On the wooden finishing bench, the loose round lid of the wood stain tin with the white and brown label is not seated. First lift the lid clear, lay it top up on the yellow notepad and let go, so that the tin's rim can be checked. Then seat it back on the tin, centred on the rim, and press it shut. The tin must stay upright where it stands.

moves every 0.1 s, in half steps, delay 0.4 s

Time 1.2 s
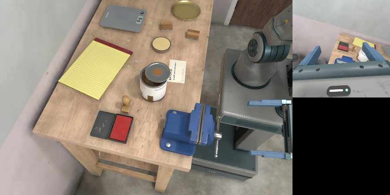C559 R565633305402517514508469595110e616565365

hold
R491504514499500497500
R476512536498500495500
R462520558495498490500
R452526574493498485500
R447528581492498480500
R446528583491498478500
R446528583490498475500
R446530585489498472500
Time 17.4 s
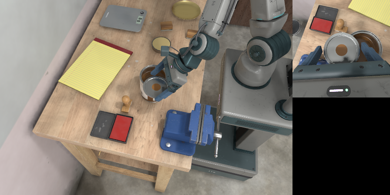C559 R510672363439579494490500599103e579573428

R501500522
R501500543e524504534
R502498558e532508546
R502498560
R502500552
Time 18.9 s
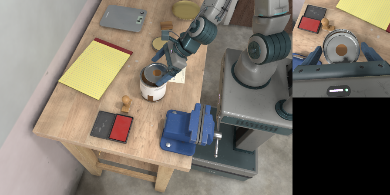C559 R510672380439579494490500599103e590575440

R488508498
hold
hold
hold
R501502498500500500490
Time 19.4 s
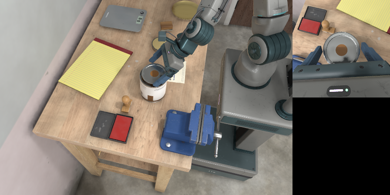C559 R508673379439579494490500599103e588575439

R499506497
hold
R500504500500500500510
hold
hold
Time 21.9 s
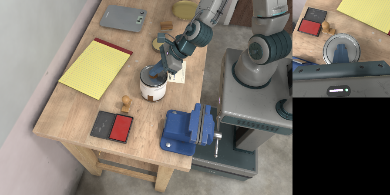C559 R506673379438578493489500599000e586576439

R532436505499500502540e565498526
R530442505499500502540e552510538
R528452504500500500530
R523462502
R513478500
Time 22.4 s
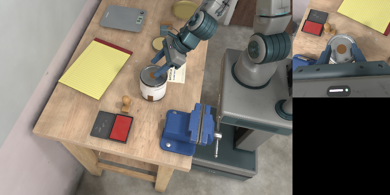C559 R510665379439579494489500599067e594573439

R504492501
hold
hold
hold
hold
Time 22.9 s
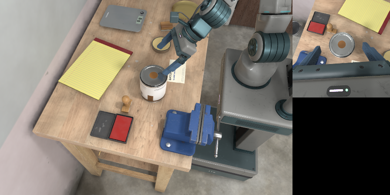C559 R515655380439579494489500599110e604576447

hold
hold
hold
hold
hold
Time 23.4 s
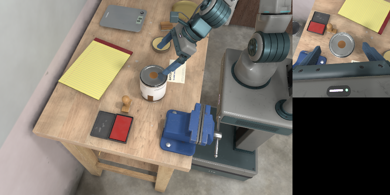C559 R515655380439579494489500599110e604576447

hold
hold
hold
hold
hold
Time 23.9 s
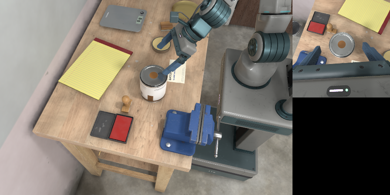C559 R515655380439579494489500599110e604576447

done
